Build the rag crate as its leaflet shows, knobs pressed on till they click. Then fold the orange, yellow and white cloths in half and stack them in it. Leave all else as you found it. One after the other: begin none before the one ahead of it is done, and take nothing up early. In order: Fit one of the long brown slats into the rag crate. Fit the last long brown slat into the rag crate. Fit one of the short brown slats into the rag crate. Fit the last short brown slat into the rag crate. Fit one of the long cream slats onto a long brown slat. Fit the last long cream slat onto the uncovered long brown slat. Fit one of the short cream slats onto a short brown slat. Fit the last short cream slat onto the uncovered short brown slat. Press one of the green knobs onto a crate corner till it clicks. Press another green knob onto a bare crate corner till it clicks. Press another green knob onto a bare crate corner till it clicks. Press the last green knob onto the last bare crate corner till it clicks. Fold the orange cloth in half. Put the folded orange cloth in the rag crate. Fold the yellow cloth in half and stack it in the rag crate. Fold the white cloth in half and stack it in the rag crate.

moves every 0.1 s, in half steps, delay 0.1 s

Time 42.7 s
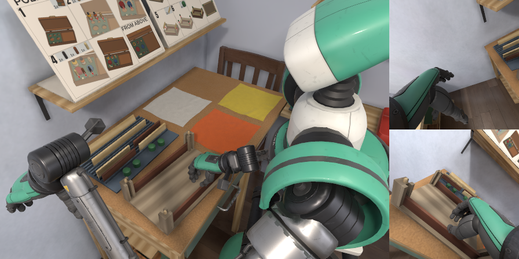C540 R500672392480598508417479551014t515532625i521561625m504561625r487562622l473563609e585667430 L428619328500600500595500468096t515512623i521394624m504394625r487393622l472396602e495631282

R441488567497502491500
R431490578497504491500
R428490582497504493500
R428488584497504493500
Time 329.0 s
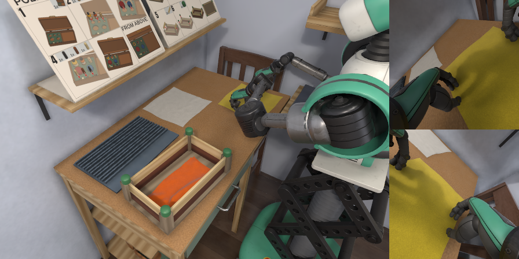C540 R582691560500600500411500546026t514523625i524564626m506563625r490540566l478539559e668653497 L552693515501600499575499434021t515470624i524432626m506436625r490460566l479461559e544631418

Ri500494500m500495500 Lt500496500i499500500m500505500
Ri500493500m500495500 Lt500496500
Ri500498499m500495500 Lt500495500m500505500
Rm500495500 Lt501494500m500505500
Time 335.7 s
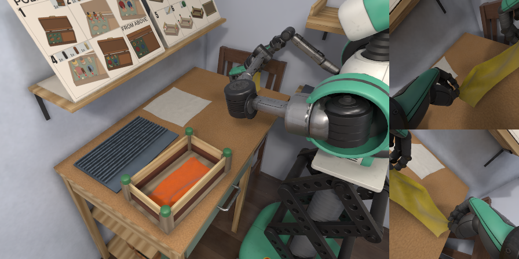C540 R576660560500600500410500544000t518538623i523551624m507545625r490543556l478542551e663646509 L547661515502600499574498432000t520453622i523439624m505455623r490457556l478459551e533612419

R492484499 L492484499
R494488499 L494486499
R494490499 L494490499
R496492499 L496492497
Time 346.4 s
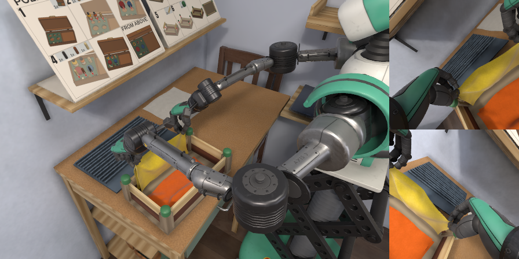C540 R485659436500600500414500551000t518538623i523551624m507545625r490543556l478542551e576606474 L452660394501600498567498426000t520453622i523439624m505455623r490457556l478459551e528600321

R514512490 L512512490
R518512487 L516510486
R521508483 L523508483
R524506479 L526508480
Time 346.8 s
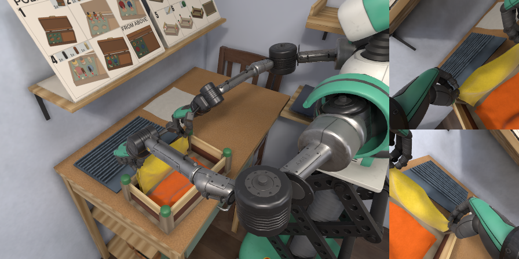C540 R488662433500600500414500551000t518538623i523551624m507545625r490543556l478542551e576608475 L454663392501600498568498426000t520453622i523439624m505455623r490457556l478459551e531599318

R526508478 L526508478
R528510478 L526510478
R526512480 L526512480
R525514482502500500500 L525514482
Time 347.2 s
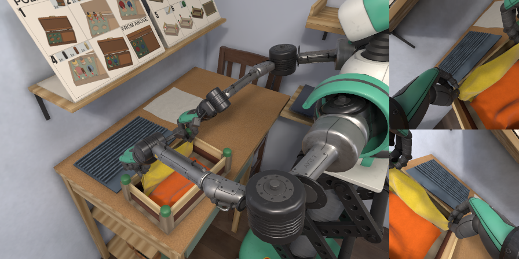C540 R493664429500600500414500551000t518538623i523551624m507545625r490543556l478542551e577609476 L459665388501600498567498426000t520453622i523439624m505455623r490457556l478459551e535597314

R523516481e506524499 L523516481502500500500
R524518479 L522516479
R524518479500500502500 L523520481502500502500
R523520481502500502500 L523520483
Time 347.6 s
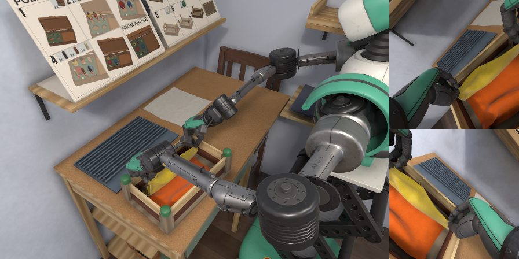C540 R498667425499600501414499551000t518538623i523551624m507545625r490543556l478542551e578614476 L464668384501600499568499426000t520453622i523439624m505455623r490457556l478459551e539595311

R523520483e507524495 L521520483
R521522483e509534491 L521522483
R521522483502500502500e509532493 L521524483502502500500
R521524483e509530493 L519522483502502502500
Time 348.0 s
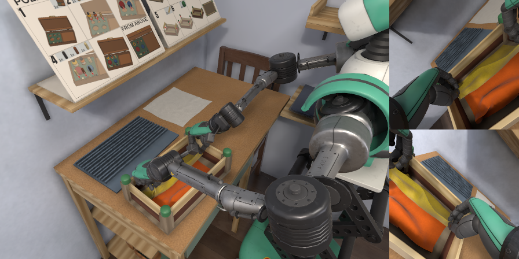C540 R502672422498600501414498552000t518538623i523551624m507545625r490543556l478542551e579619474 L468673380500600500568500426000t520453622i523439624m505455623r490457556l478459551e542593308

R519522485e509528491 L519520485
R516520486e509526491 L516518486
R514516490 L514518490
R511514492 L511516492
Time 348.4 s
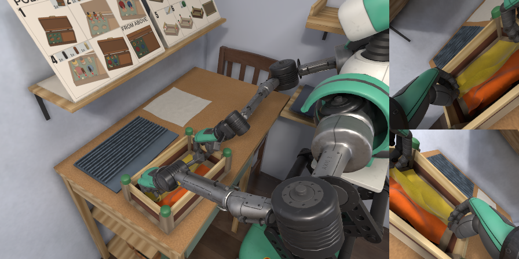C540 R506676419497600502414497552000t518538623i523551624m507545625r490543556l478542551e581624473 L472677377499600501567501426000t520453622i523439624m505455623r490457556l478459551e544592307

R507510493 L507510493
R505508495 L505506495
hold
R502500500 L502502500
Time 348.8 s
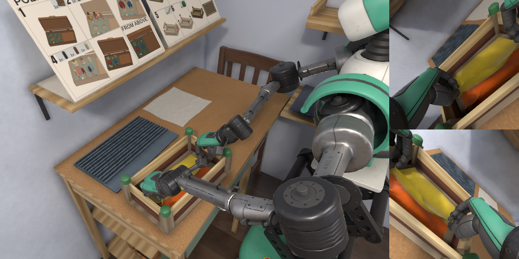C540 R507678417497600502414497552000t518538623i523551624m507545625r490543556l478542551e581625472 L473679376499600501567501426000t520453622i523439624m505455623r490457556l478459551e544592307

hold
hold
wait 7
Rt500516494i498494498m498493496 Lt498489495i499506498m500504497
Rt499507497i499501499m499502498r500498503l501499502 Lt497499499i499502499m501496500r500502502l500500501
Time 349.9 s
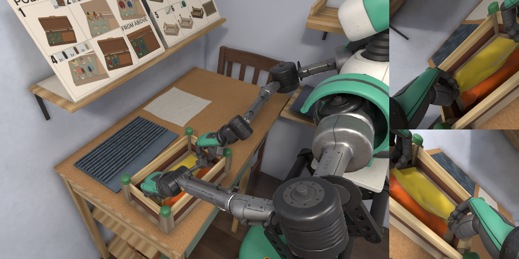C540 R507678418497600502414497552000t518538623i523551624m506545625r490543556l478542551e581625473 L473679376499600500567501426000t520453622i523439624m505455623r490457556l478459551e544592307

Rt498495500i500511501m501515501r500498507l501498505 Lt496513502i500497501m501484502r500502507l501502506
Rt498488501i501515501m502521502r500498506l501498508 Lt495520503i500495501m501481502l501502508
Rt497486502i501514501m502520502 Lt495522503i501494501m501479503
Rt499491501i500507500m501510500r500500502 Li500497500m501489501r500500502
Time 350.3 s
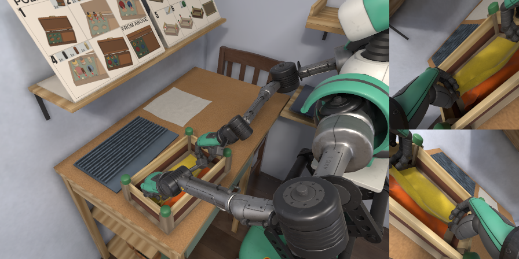C540 R507678418497600502414497552015t516532623i524563625m506561625r490541562l479539557e581625473 L473679376499600500567501426014t516466624i523435625m506439624r490459562l479461557e544592307

Rt500497501r500500502l500500502 Lt499504500i500499500m500496500r500500502
Rr500500502 Lm500501500r500500502
Rr500500502 Lr500500502
hold
Rr500499501
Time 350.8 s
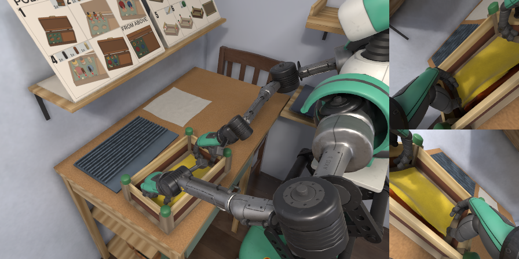C540 R507678418497600502414497552026t515526625i523567625m507567625r490540566l479539560e581625473 L473679376499600500567501426026t515474624i523433625m506433625r490459566l479461559e544592307

Rr500499501
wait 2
L500498500
R500496500 L500494500
R500490500 L502488500
R502484500 L502484500
R502480500 L502480500
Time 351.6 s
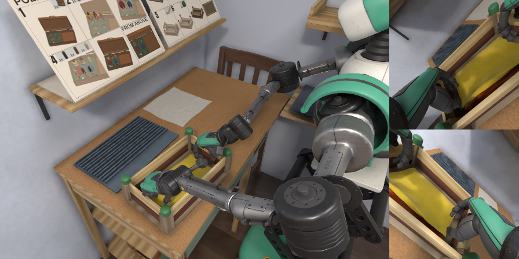C540 R507677417497600502414497552026t515526625i523567625m507567625r490540566l479539560e581624473 L474678376499600500567501426026t515474624i523433625m506433625r490459566l479461559e545591307

R502476498 L502476498
R502472500 L502472498
R504468501 L504468501e513498492
R505464505 L505464507
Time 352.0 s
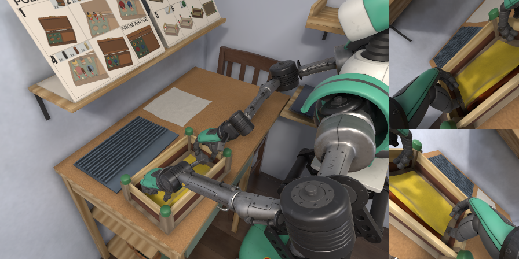C540 R508672417497600502414496552026t515526625i523567625m507567625r490540566l479539560e581623474 L474673376499600500567501426026t515474624i523433625m506433625r490459566l479461559e547590305

R507460509 L507460509
R508458513 L510458512
R510456514e497478520 L512456514
R510458514e495466521 L512458516
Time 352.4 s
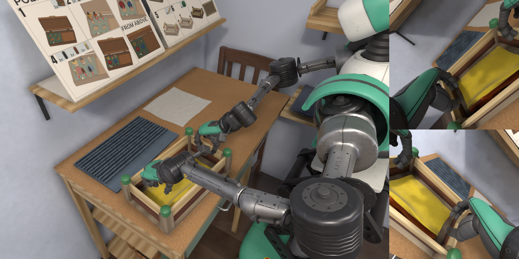C540 R509664419497600502414496552026t515526625i523567625m507567625r490540566l479539560e580620477 L475665378499600500567501426026t515474624i523433625m506433625r490459566l479461559e549589304

R510460514e493462521 L508462511
R508466511e495470517 L508466511
R507472509e497476516 L509470509
R505474509e498474514 L507472509
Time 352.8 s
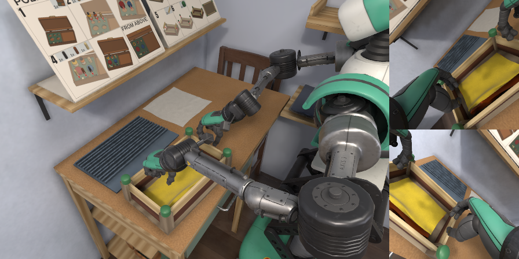C540 R511656422497600502414496552026t515526625i523567625m507567625r490540566l479539560e579614481 L477657381499600500567501426026t515474624i523433625m506433625r490459566l479461559e551588303

R505478507e498474512 L505478507
R505482507e498480510 L503482507
R503486505e499488506 L503486505
R502490502 L503492505
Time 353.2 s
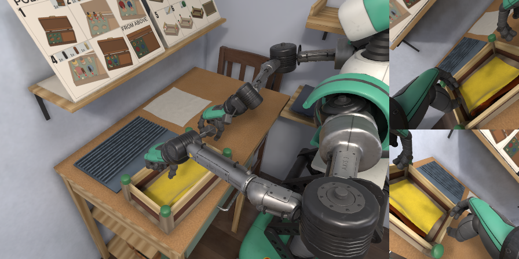C540 R512652423497600502414496552026t515526625i523567625m507567625r490540566l479539560e579609483 L478653382499600500567501426026t515474624i523433625m506433625r490459566l479461559e551588303

L502496502
R502498500
hold
hold
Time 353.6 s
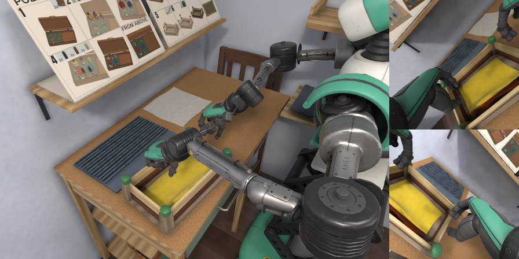C540 R512651424497600502414496552026t515526625i523567625m507567625r490540566l479539560e579609483 L478652382499600500567501426026t515474624i523433625m506433625r490459566l479461559e551587303

hold
R495496507498500500500
R487490518494498497500e508512513
R478482539490494496500e516524525
R472476564486492496500e525534536
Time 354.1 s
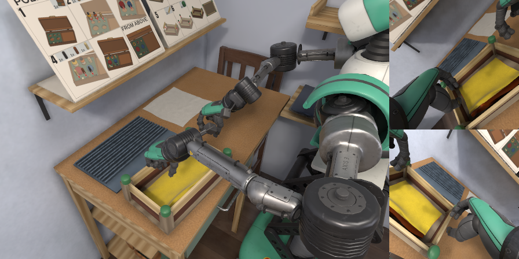C540 R510650427499600499413500550026t515526625i523567625m507567625r490540566l479539560e580611486 L478652382499600501567501426026t515474624i523433625m506433625r490459566l479461559e551587303

R465472594486492496500e533542546
R464476624486492498500e542550551
R467482657488492500500e554554555
R478490687491494503500e564556557
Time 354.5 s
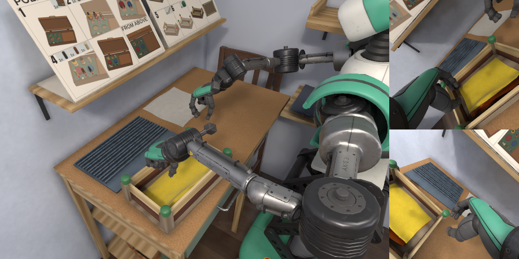C540 R503644450501599489411506544026t515526625i523567625m507567625r490540566l479539560e589621496 L478652382499600500567501426026t515474624i523433625m506433625r490459566l479461559e551588303

R495502712497496504500e570556554
R515512723503500505500e575552550
R533518722510500504500e578544545
R550520708514502502500e575536536
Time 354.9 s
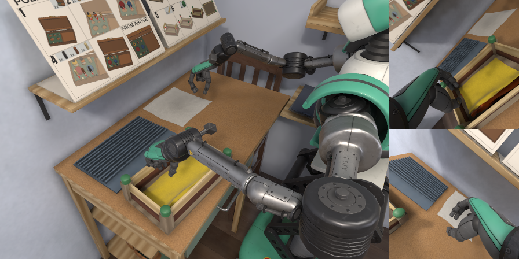C540 R504646495499599490410504543026t515526625i523567625m507567625r490540566l479539560e604631506 L478652382499600500567501426026t515474624i523433625m506433625r490459566l479461559e551588303

R558520683516502501500e566528529
R557516649514502500500e555522523
R546514607512502498500e540514516
R529508561e523508510
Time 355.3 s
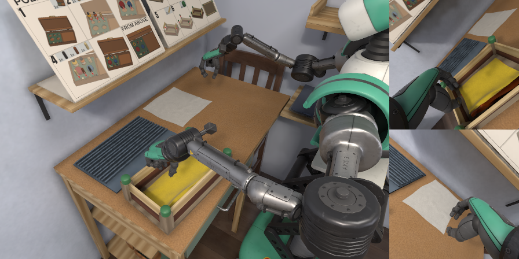C540 R516650527499600499411500545026t515526625i523567625m507567625r490540566l479539560e615636511 L478652382499600500567501426026t515474624i523433625m506433625r490459566l479461559e551588303

R512502524
L500500498
hold
hold
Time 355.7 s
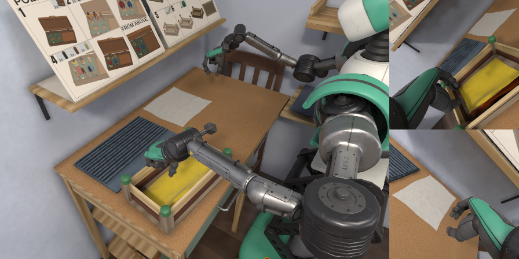C540 R517650530500600500411500545026t515526625i523567625m507567625r490540566l479539560e617636512 L478652382499600500567501426026t515474624i523433625m506433625r490459566l479461559e551588303

L501500508t500503500i500496500m500496500
L501498518500498500500t500506500i500493500m500493500
L503498529
L504498539
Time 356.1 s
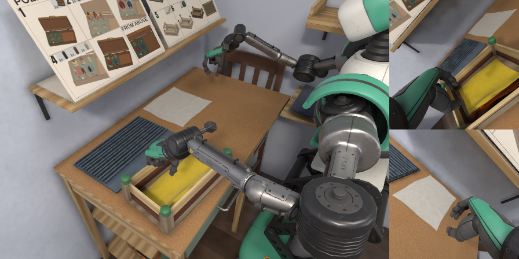C540 R517650530500600500411500545026t515526625i523567625m507567625r490540566l479539560e617636512 L479652385499600500568501426036t514479624i523427625m506427625r490459566l479461559e549588304

L504498549500498500500
L505498558
L507498568500498500500
L508498578500498500500
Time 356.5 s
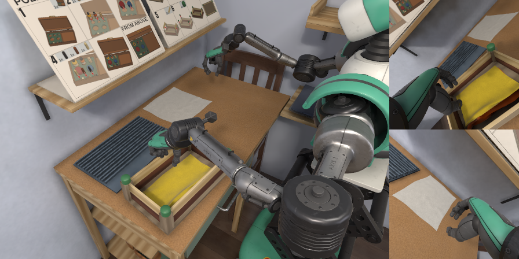C540 R517650530500600500411500545026t515526625i523567625m507567625r490540566l479539560e616636512 L480652397499600500569501427038t514480624i523426625m506426625r490459566l479461559e542592308

L508498590500498500500
L507498596500496500500
L508498601
L510498601500496500500e440530569
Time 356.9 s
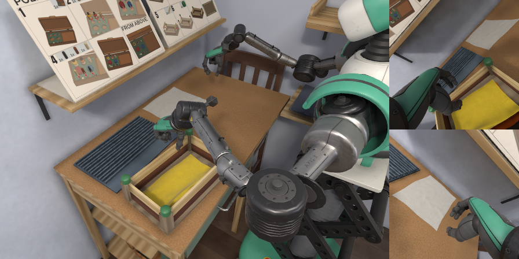C540 R517650530500600500411500545026t515526625i523567625m507567625r490540566l479539560e616636512 L481652416500600500570500429038t514480624i523426625m506426625r490459566l479461559e530599319

L511496599e443524578
L509496599500498500500
L509498599500498500500
L508498601500496500500
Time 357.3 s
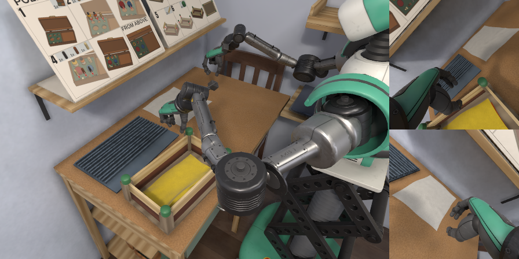C540 R517650530500600500411500545026t515526625i523567625m507567625r490540566l479539560e617636512 L483652436500600500571500430038t514480624i523426625m506426625r490459566l479461559e519604335

L511498599500496500500
L511498599500496500500
L511496599
L509496599500498500500e483502596
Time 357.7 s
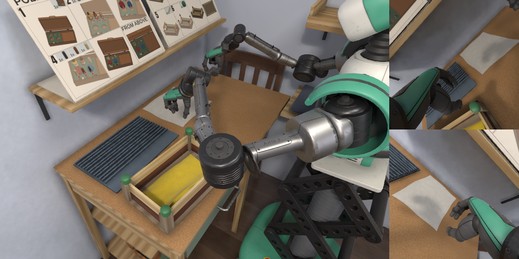C540 R517650530500600500411500545026t515526625i523567625m507567625r490540566l479539560e617636512 L485651456501600499573499432038t514480624i523426625m506426625r490459566l479461559e513608355

L510498593500498500500
L509498584500496500500
L509498572
L506498562500498500500
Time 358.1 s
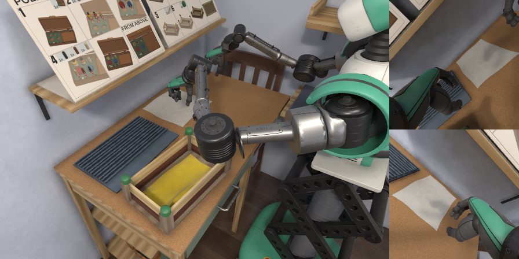C540 R517650530500600500411500545026t515526625i523567625m507567625r490540566l479539560e616636512 L487651474501600498574498433038t514480624i523426625m506426625r490459566l479461559e512608373

L504498551
L503498543
L503498533
L504500523500498500500
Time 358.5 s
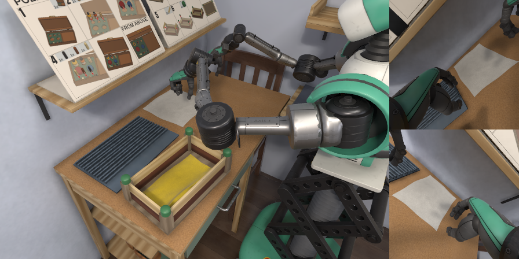C540 R517650530500600500411500545026t515526625i523567625m507567625r490540566l479539560e616636512 L487651483501600498575498433038t514480624i523426625m506426625r490459566l479461559e513608382

L502500512
hold
hold
hold
R500504500 L500504500e501510496
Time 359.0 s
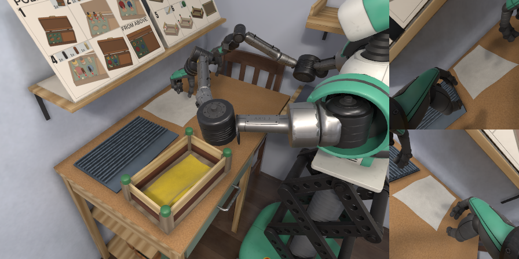C540 R517650530500600500411500545026t515526625i523567625m507567625r490540566l479539560e616636512 L487651485502600498575498434038t514480624i523426625m506426625r490459566l479461559e513608384

R500518500e497524495 L500518500e504544503
R500538500e493548493 L500538500e505580507
R498552500e491562492 L500554500e505600509
R498560502e493566495 L498562500e507602509
